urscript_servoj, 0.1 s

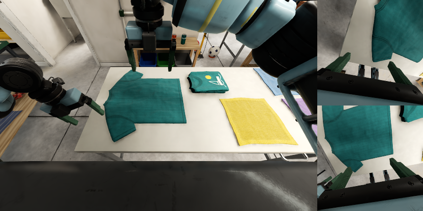R joints 127 5 -77 78 -82 105 -105, 495 23 1088, 0 0 -100, 0 -100 0, 110. L joints 91 72 -63 126 97 -85 65, 389 283 933, -4 -28 -96, 24 -94 26, 110. Torso joints 410. Base. Head 0 55. Camera 184 0 1305, 57 0 -82, 0 -100 0
servoj([2.2176, 0.0941, -1.3485, 1.3617, -1.4342, 1.8407, -1.8350]) # right
rq_move(0) # right
servoj([1.5959, 1.2606, -1.1073, 2.1923, 1.6998, -1.4898, 1.1351]) # left
rq_move(0) # left
set_torso([0.410])
set_base([0.000, 0.000, 0.0000])
set_head([0.0004, 0.9584])

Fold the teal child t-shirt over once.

servoj([2.2171, 0.0945, -1.3484, 1.3628, -1.4341, 1.8403, -1.8344]) # right
servoj([1.7285, 1.1891, -1.2403, 2.2207, 1.6694, -1.4953, 1.1942]) # left
